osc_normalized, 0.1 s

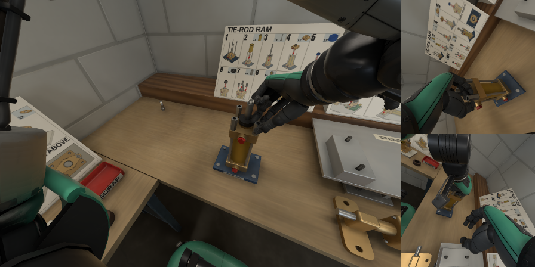R 442 -184 1121, 1 0 -100, 34 94 0, 26, tips 14 26 124, 24 67 125, 6 67 125, -10 40 66, -21 39 59. L 413 19 1043, -11 48 -87, -99 -11 7, 15, tips 16 -31 124, 24 -61 125, 6 -62 125, -10 -40 66, -22 -39 60. Base. Head 24 36. Camera 154 35 1255, 63 33 -71, 40 -91 -7

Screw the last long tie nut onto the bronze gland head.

[0.000, 0.000, 0.000, 0.000, 0.000, 0.000, 0.46, 0.000, 0.000, 0.000, 0.000, 0.000, 0.000, 0.000, 0.000, 0.000, 0.000, 0.000, 0.000, 0.000, 0.000, 0.000, 0.003, -0.004, -0.002, 0.011, 0.006, 0.026, 0.81, -0.006, -0.005, 0.000, -0.001, 0.010, 0.002, 0.000, 0.013, 0.000, 0.000, 0.000, 0.000, 0.000, 0.000, 0.000, 0.000, 0.000, 0.000, 0.000, 0.000]
